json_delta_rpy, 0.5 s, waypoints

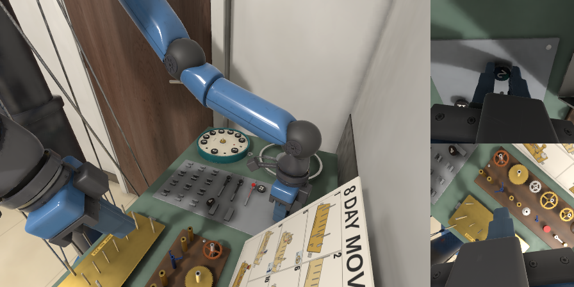R 345 -219 189, 34 31 -89, 67 -74 0, 0. L 596 14 23, -1 0 -100, -34 -94 0, 24. Base. Camera 544 -371 477, -25 79 -56, 96 29 -2

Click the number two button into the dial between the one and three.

{"left": {"position": {"x": -13.6, "y": 13.4, "z": 39.0}, "rotation": {"roll": 0.0, "pitch": -0.1, "yaw": -10.8}, "grip": 0.00}, "base": {"forward": -0.1, "left": -0.1, "turn_left": 0.0}}
